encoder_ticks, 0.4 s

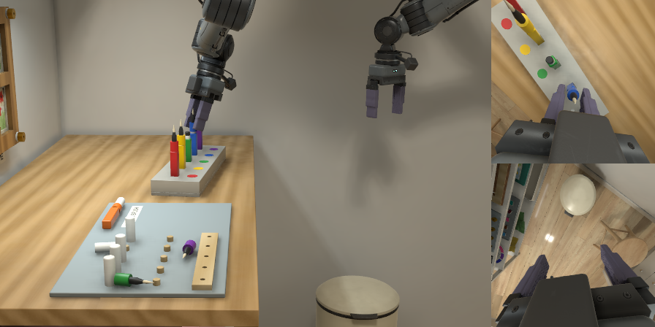R joints -58 12 -3 122 -8 -64 29, 80 -250 139, 0 0 -100, -17 -99 0, 94. L joints 16 10 -46 73 -22 -89 143, 415 121 115, 7 35 -93, 98 -20 0, 30. Torso joints 696. Base. Camera -761 1309 437, 63 -74 -25, -76 -65 0
1393,2185,2009,3439,1955,1325,2380,94,2229,2161,1519,2884,1795,1037,3679,30,696,0,0,2048

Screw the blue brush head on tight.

1392,2185,2008,3439,1956,1326,2380,94,2125,2113,1770,2935,1739,1108,3599,30,696,0,0,2048
